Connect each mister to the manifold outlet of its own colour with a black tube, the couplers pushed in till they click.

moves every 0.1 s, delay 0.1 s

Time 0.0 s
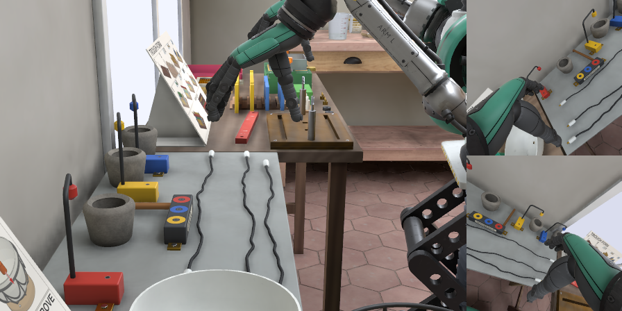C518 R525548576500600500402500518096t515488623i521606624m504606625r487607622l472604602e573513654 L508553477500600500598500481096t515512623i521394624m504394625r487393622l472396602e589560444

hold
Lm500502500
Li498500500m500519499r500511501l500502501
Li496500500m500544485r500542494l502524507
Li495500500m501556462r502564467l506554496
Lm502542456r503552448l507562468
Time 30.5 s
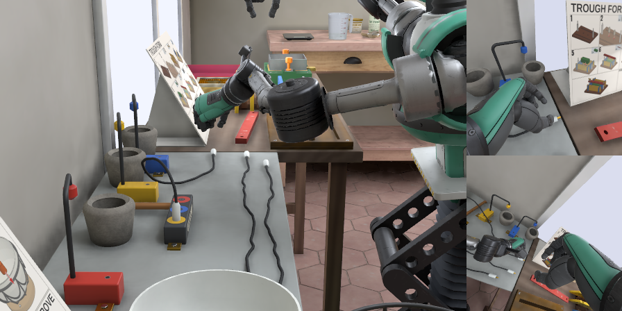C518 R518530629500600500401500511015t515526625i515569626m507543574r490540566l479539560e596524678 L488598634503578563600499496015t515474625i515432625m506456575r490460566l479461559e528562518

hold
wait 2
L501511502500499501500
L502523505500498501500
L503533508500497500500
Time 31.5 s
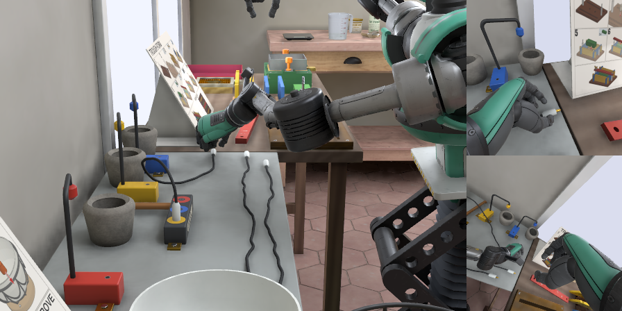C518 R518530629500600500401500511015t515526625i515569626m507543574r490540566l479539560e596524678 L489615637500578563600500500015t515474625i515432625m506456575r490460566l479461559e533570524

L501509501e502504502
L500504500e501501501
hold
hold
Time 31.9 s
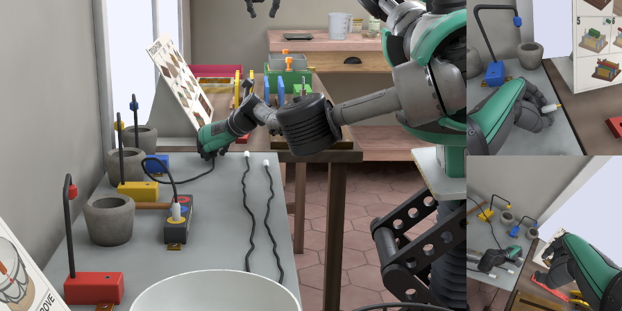C518 R518530629500600500401500511015t515526625i515569626m507543574r490540566l479539560e596524678 L489618638500578563600500500014t516474625i515432625m506456575r490460566l479461559e533570525

Lt498501499
Lt497501499
L500501500
hold
Li500501500
Lt499494499i501507499m500500498r500500499l500500499
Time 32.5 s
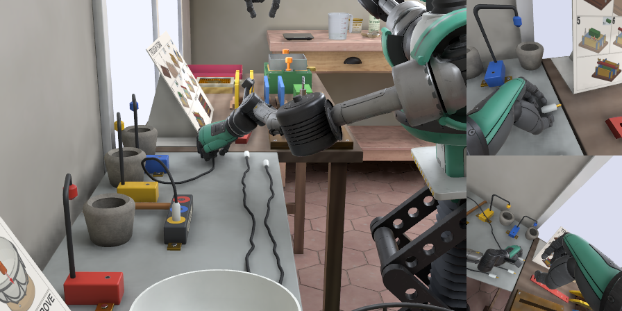C518 R518530629500600500401500511015t515526625i515569626m507543574r490540566l479539560e596524678 L489618638500578563600500500015t516474624i515433625m506456575r490460566l479461559e533570525

Lt500488498i502513497m500500497r500500497l500500497
Lt500485497i502515496m500500497
Lt499505501i499494501m500500501r500500501l500500501
Lt498509502i498489502l500500502
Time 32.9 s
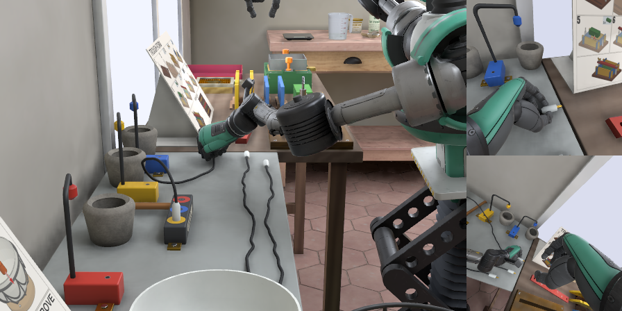C518 R518530629500600500401500511015t515526625i515569626m507543574r490540566l479539560e596524678 L489618638500578563600500500004t516467623i516441624m506456572r490460564l479461557e533570525

Lt499505501i499495501
Lt499496499i500505499m500500499r500500499
Lt500489497i502513497m500500497r500500497l501500497
Lt500486496i502514496
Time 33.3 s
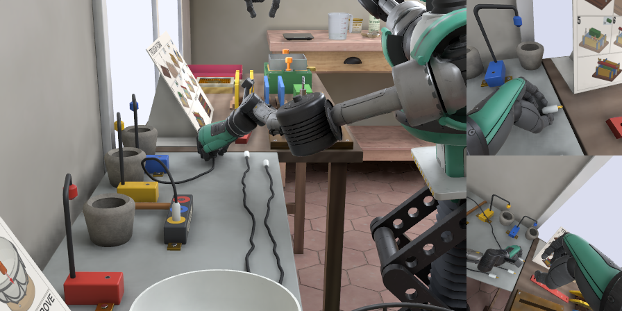C518 R518530629500600500401500511015t515526625i515569626m507543574r490540566l479539560e596524678 L489618637500578563600500500005t517468623i516440624m506456572r490460564l479461558e533570525

Lm500500497r500500497
Lt499495499i500504499m500500497r500500497l501500498
Lt499499500i500501500m500500497l500500498
Lm500500497r500500497l500500498
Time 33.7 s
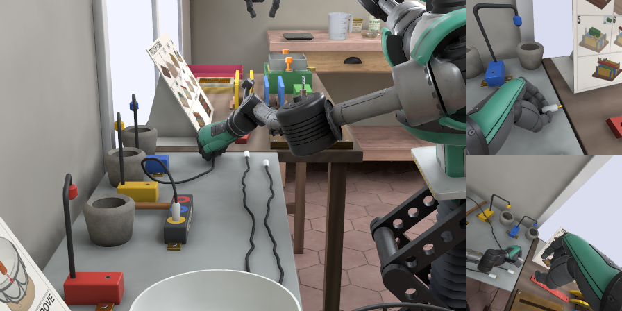C518 R518530629500600500401500511015t515526625i515569626m507543574r490540566l479539560e596523678 L489618637500578563600500500003t516467623i516441624m507456569r490460561l479460555e533570525

Lm500500497r500499498l500499498
Lt499497500i500503500m500500497
Lr500499499
Lt499498500i500502500
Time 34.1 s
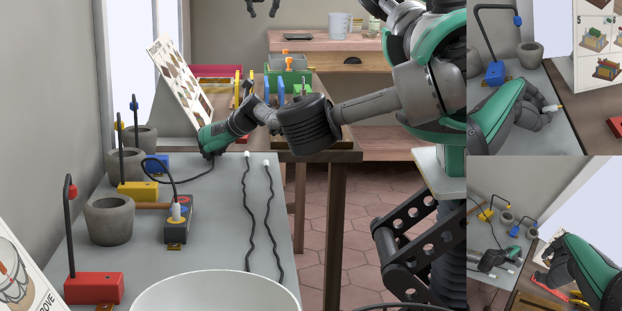C518 R518530629500600500401500511015t515526625i515569626m507543574r490540566l479539560e596523678 L489618637500578563600500500004t516467624i516441625m507456565r490459559l479460553e533570525

L500500500t500499499i500501499m500500501
L500499500t500501499i500499499
Lt500502500i500498500
Lt500502500i500498500
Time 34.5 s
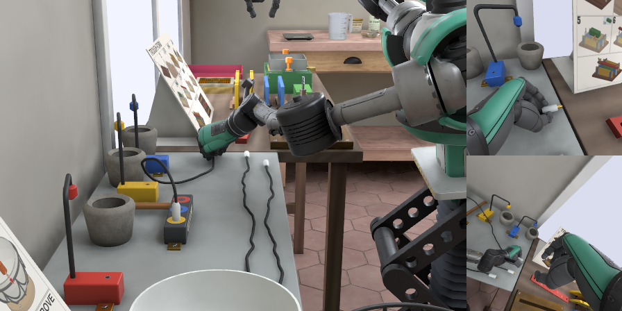C518 R518530629500600500401500511015t515526625i515569626m507543574r490540566l479539560e596524678 L489618637500578563600500500006t516468623i516440624m507456566r490459559l479459553e533570524

L500500500t500503500i500497500r500500501
L500501500t500503500i500496500m500500502r500500502l500501502
Lt499503501i499496501m500500505r500502503l500502503
Lt499503501i499496501m500500505r500502503
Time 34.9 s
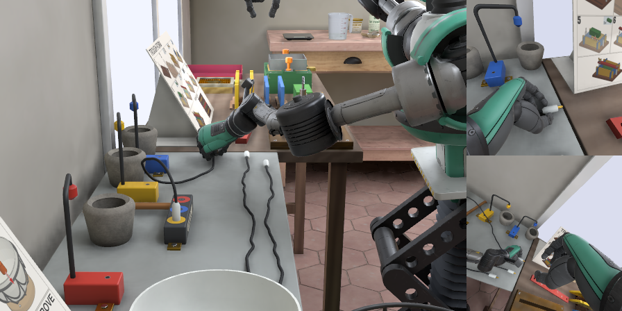C518 R518530629500600500401500511015t515526625i515569626m507543574r490540566l479539560e596523678 L489618637500578563600500500010t516470623i516435625m507456568r490460561l479461555e533570525

Lt499504501m500501503r500500502l500500502
Lm500500502r500500502
Lt499500501i500501500m499500503r500499504l500500504
Lt499497501i500504501
Li500504500
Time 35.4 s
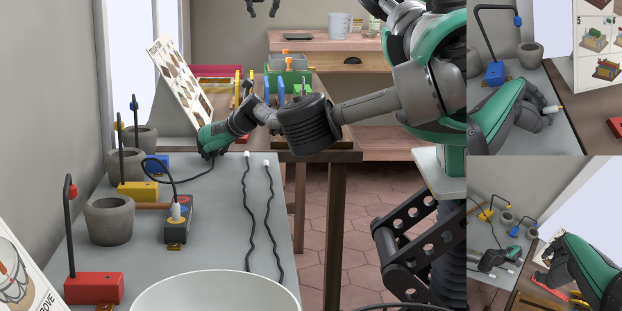C518 R518530629500600500401500511015t515526625i515569626m507543574r490540566l479539560e596523678 L489618637500578563600500500011t516472624i515435625m506457573r491460565l478461559e533570524

Lt499495500i500505500m500500501
Lt499494500i501507500
Lt498494499
Lt498494500i500506500
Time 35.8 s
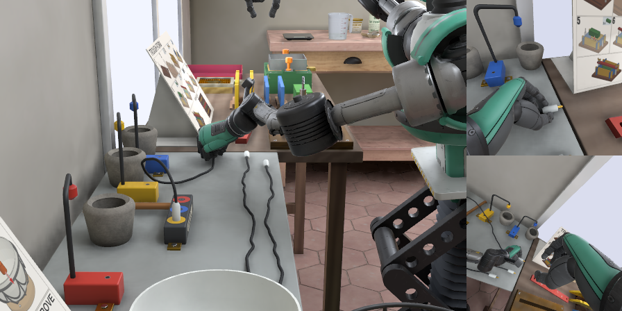C518 R518530629500600500401500511015t515526625i515569626m507543574r490540566l479539560e596523678 L489618638500578563600500500004t517468625i516441626m506457574r490460566l478461560e533570525

Lt498495498i500505498
Lt499490496i501510496m500500498r500500498l501499498
Lt500484494i503514494m500500497r500500497
Ll501499497
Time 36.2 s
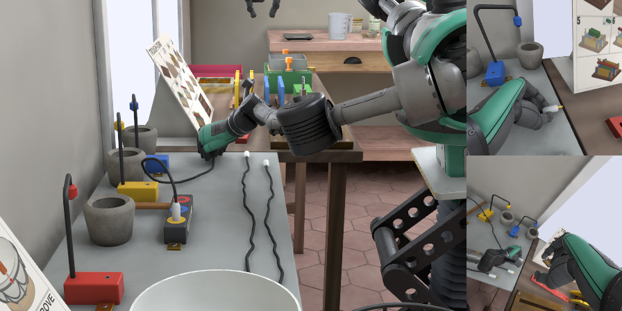C518 R518530629500600500401500511015t515526625i515569626m507543574r490540566l479539560e596524678 L489618638500578563600500500003t517467624i516443625m506457573r490460565l479461558e533570525

Lm500500497r500500497l501500497
Lm500500497r500500497
Lm500500497l500500498
Li501513495m500500497r499500497l500500498
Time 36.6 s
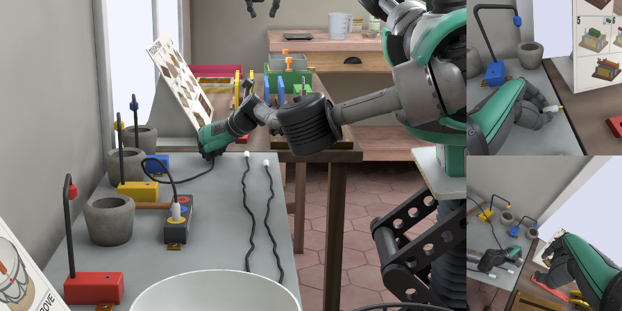C518 R518530629500600500401500511015t515526625i515569626m507543574r490540566l479539560e596523678 L489618638500578563600500500003t517467624i517443625m506456569r491460561l479460555e533570525

L500500500
L500495500m500500497r500500497l500499498
L499488499
L498474495498502502500t501488497i502509497m500500497r500499498l500499498
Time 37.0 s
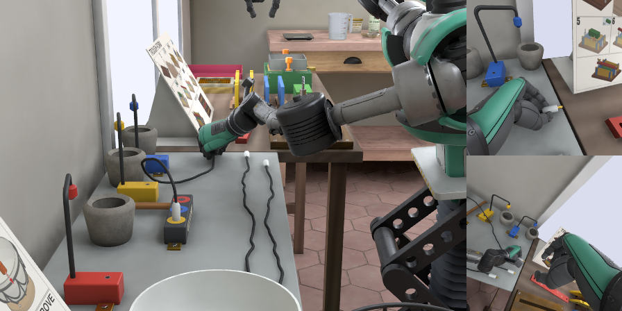C518 R517530629500600500401500511015t515526625i515569626m507543574r490540566l479539560e596524678 L489616637500578563600500500003t516467624i516443625m506456566r490460558l479460553e533570524

L497463491495504504500t501492498i501505499
L496461489491506506500m500499498r499498499l500499499e487473492
L495466489487508508500m500499500
L495469488486509509500t501493498i501507497r500499500
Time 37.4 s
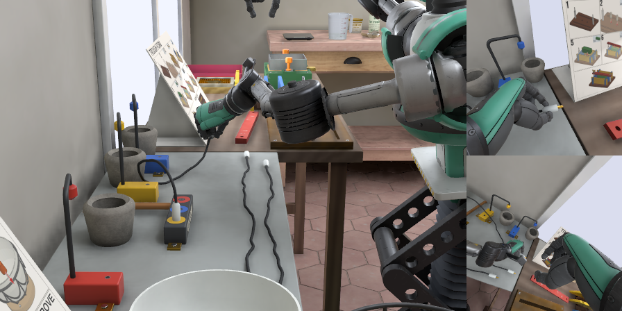C518 R518530629500600500401500511015t515526625i515569626m507543574r490540566l479539560e596524678 L487602633498585553599508492003t516467624i516441626m506455564r490458557l478459552e528560521

L494471486486509509500
L494473482486509509500
L493477479485509509500
L493482476486509509500
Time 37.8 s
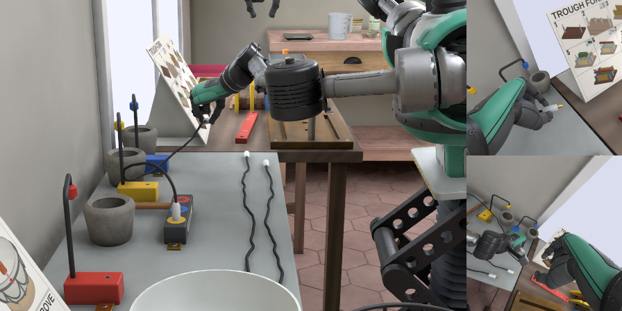C518 R518530629500600500401500511015t515526625i515569626m507543574r490540566l479539560e596524678 L484591625491593536595518476004t516467624i516442625m506455565r490458557l478458552e525551517

L493486474486509509500e495480481
L493491472486509509500e495481480
L492494471486509509500
L493499470486509509500
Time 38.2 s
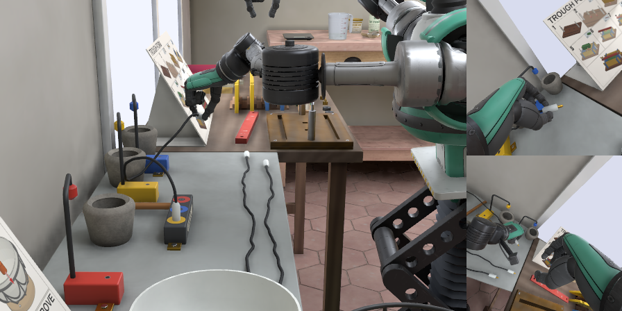C518 R518531629500600500401500511015t515526625i515569626m507543574r490540566l479539560e596524678 L481588613482597519588524460004t516467624i516442625m506455565r490458557l478458552e523544509

L492499470486509509500
L493499470485509509500
L493499470485509509500e500486480
L493500470486509509500e500487481
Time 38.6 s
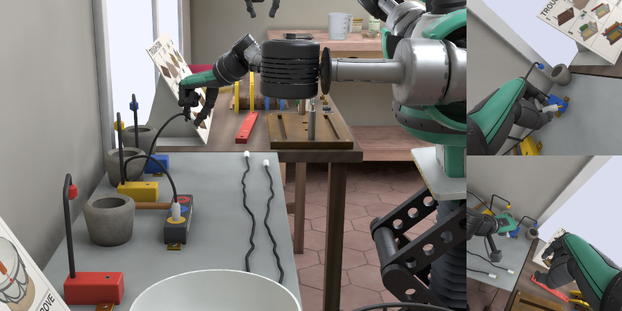C518 R517530629500600500401500511015t515526625i515569626m507543574r490540566l479539560e596524678 L477587600470595502578526444004t516467625i516442625m506455565r490458557l478458552e523540500

L493500470486509509500e501488480
L493501470486508509500e502489479
L492499470486508509500
L493501470486509509500
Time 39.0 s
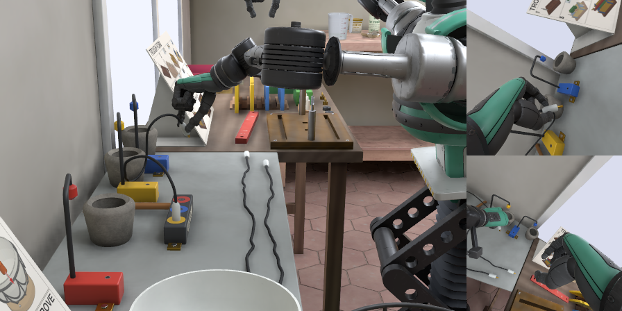C518 R517530629500600500401500511015t515526625i515569626m507543574r490540566l479539560e596524678 L473587587457589488567523430004t516467625i516442625m506455565r490458557l478458552e523535492

L493501470486509509500t502492498i500506498r500500501l501501501
L492502470486509509500
L490503471486509509500
L488506472486509509500e505492483
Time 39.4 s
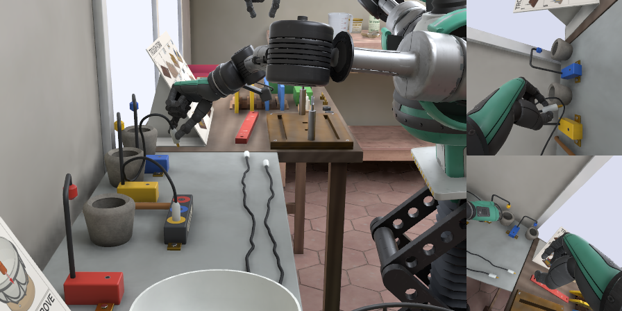C518 R518530629500600500401500511015t515526625i515569626m507543574r490540566l479539560e596524678 L469588575443579478554516417004t517467625i516442625m506455565r490458558l479459553e525533483

L486508474486508509500
L482512479485508509500
L480516485486508509500
L482515490489507507500
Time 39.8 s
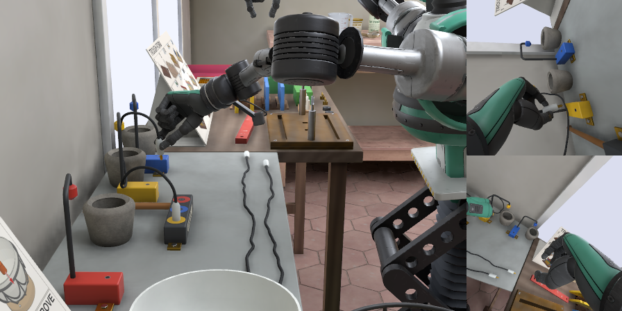C518 R518530629500600500401500511015t515526625i515569626m507543574r490540566l479539560e596524678 L461592565430565471542505409003t517467625i516441625m506455565r490458558l479459553e526532480

L486511493492505505500t501493498
L493505497496503503500
hold
hold
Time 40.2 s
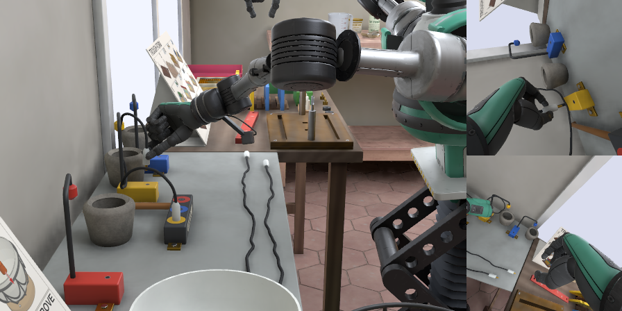C518 R517530629500600500401500511015t515526625i515569626m507543574r490540566l479539560e596524678 L458595564425559470537500407004t517467625i516442625m506455565r490458558l479459553e526533480

L500500500500500500500
L500501500
L500510499500500499500
L500518499501500498500
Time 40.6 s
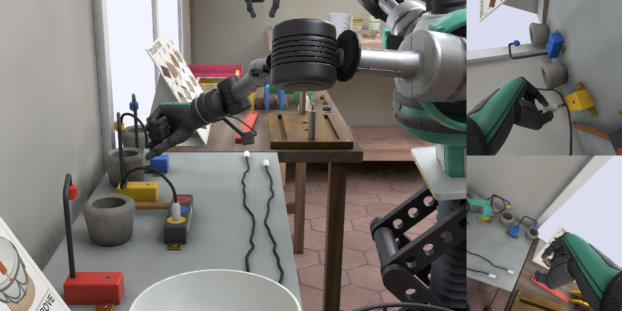C518 R518530629500600500401500511015t515526625i515569626m507543574r490540566l479539560e596524678 L458597564426560470537500407004t517467625i516442625m506455565r490458558l479459553e525534480

L500517499501500498500
L499510500
L500506500e500500501
L501505500
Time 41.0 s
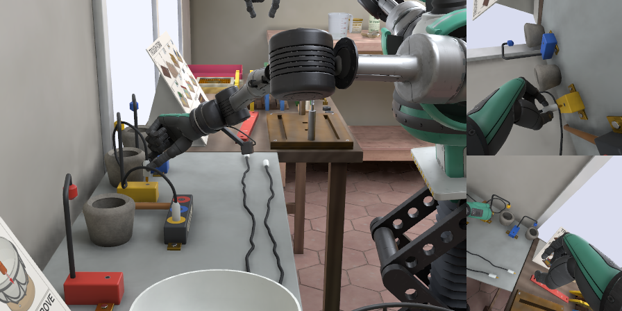C518 R517530629500600500401500511015t515526625i515569626m507543574r490540566l479539560e596524678 L457602563427561471537500407004t517467625i516442625m506455565r490458558l479459553e525537481

L500504500
L500505500
hold
hold
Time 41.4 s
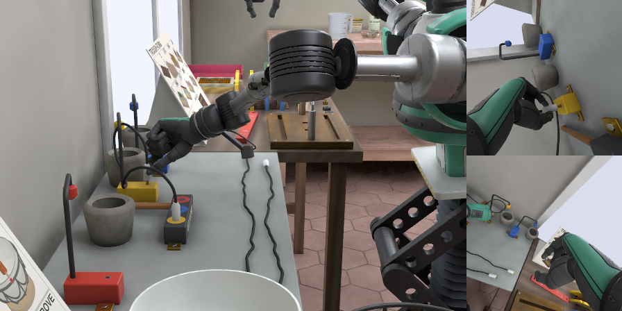C518 R518530629500600500401500511015t515526625i515569626m507543574r490540566l479539560e596523678 L457604564427561471537500407003t517467624i516441625m506455565r490458558l479459553e525537481

hold
L500503498t501489497i502510497
L500506497t501486496i502513496r500499499l500499499
L500508497t501484495i502515495m500500499
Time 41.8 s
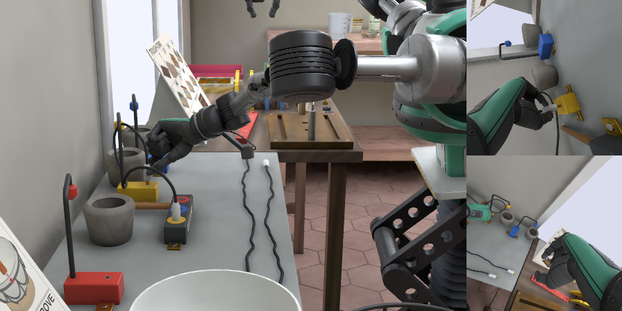C518 R518530629500600500401500511015t515526625i515569626m507543574r490540566l479539560e596523678 L457604563426561471537500407003t516466624i516441625m506455565r490458558l479459553e525538481

L500509497t502482493i503518493r499499498
L500508498t504480492i504522491m500500498l500500499
Lt505477491i505524490
Lt504475490i505527488
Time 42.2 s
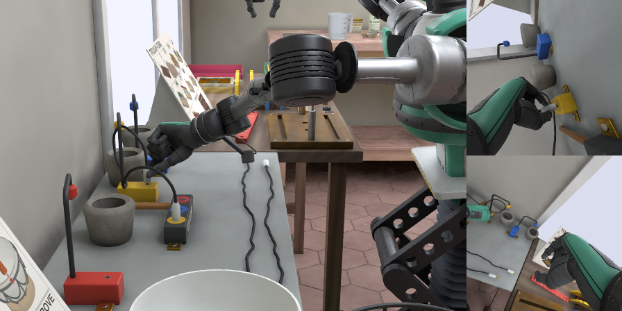C518 R518530629500600500401500511015t515526625i515569626m507543574r490540566l479539560e596523678 L458606563426561471537501407002t516465624i516441626m506455563r490457556l478458551e525539481

Lt505473488i506529486
Lt504479492i504522491
L500502499t501493498i501508498
L499500500500500499500t500501500i500499500
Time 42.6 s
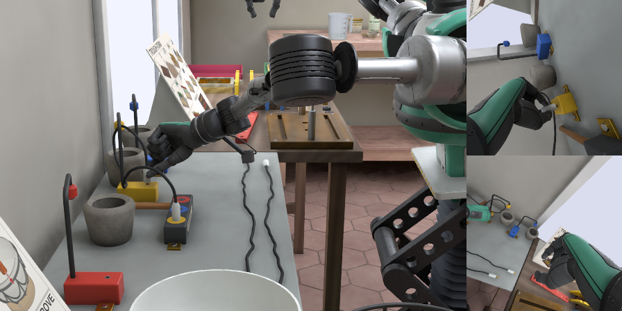C518 R518530629500600500401500511015t515526625i515569626m507543574r490540566l479539560e596523678 L458606563426561471537501407002t516465624i517441626m506455563r489457556l478459551e525539481

L498497499503500493500t500502500i499499500
L496492498506500486500t500502500i499498500
L496489497507500482500t500502500i499498500
L496488498508500481500t499504500i499496499m500500502r500501501l500501501e503478499
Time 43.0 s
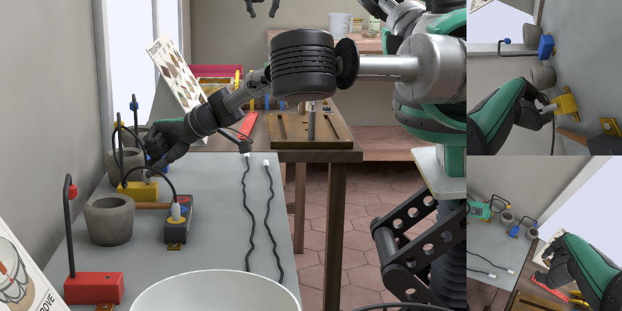C518 R517530629500600500401500511015t515526625i515569626m507543574r490540566l479539560e596523678 L457604563437574475537500407006t516468624i515438626m506455563r489457556l478459551e526535479

L496489498508500481500r500501504l501502503e502482501
L496490499507500482500m500501507l501502505e502487501
L498494499505500488500i500499500m500501504r500501507l500500504e501493501
Lm500501507l500500502
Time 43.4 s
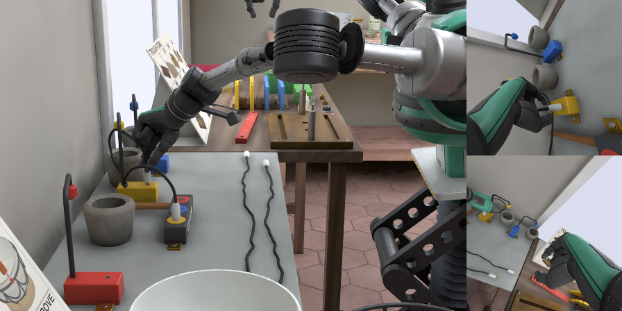C518 R517530629500600500401500511015t515526625i515569626m507543574r490540566l479539560e596524678 L456601562456588483537500407011t515471624i515435625m506456568r490459561l478460555e526529480

Lm500500505r500501505l500500502
Lm500500505r500500502
Lr500500502l501500502
hold
L499501500t500495500i500504500l501500502
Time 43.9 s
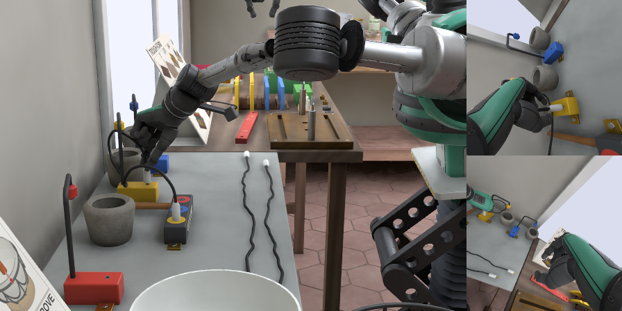C518 R518530629500600500401500511015t515526625i515569626m507543574r490540566l479539560e596523678 L456601562457589483537500407011t515471624i515435625m507457573r490459566l478460558e526529480

L498501499
Li500505500
Lt500496500i501505500
Lt500496500i501505500
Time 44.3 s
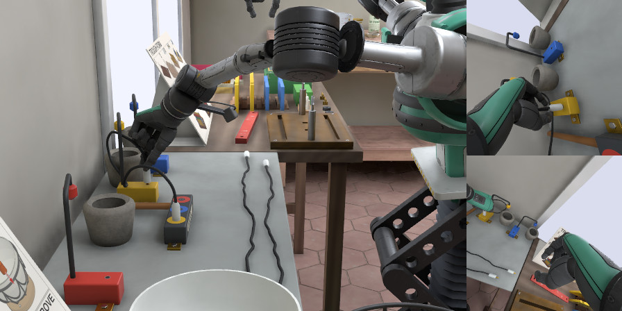C518 R518530629500600500401500511015t515526625i515569626m507543574r490540566l479539560e596523678 L456601562457589483537500407004t515467624i515439625m507457574r490460566l479461559e526529480

Li501505500
Lt500496500i500505500
Lt500496500
Lt500496500i500500499
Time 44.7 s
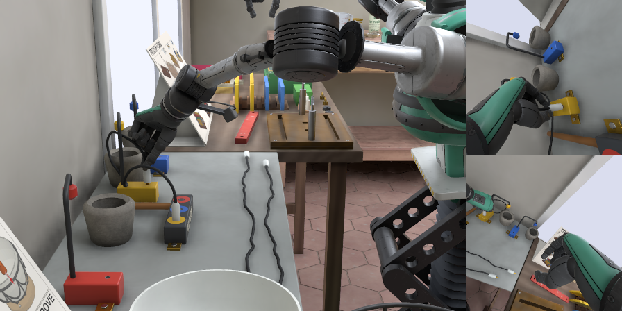C518 R518530629500600500401500511015t515526625i515569626m507543574r490540566l479539560e596523678 L456601562457589483537500407000t515463624i516444626m507457574r490460566l479461559e526529480

Lt500494498i501508498
L501501500t501492497i502511497m500500498r500500498l500500499
L502502501m500500497r500500497l500500498
L502506500
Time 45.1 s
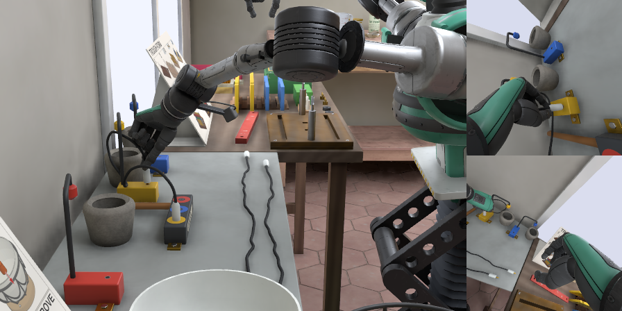C518 R518530629500600500401500511015t515526625i515569626m507543574r490540566l479539560e596523678 L456601562457589483537500407000t515462624i516445626m507457573r490460566l479461559e526529480

L501509499m500500498r500500498l500500498
L501512498
L501515497
L501517497
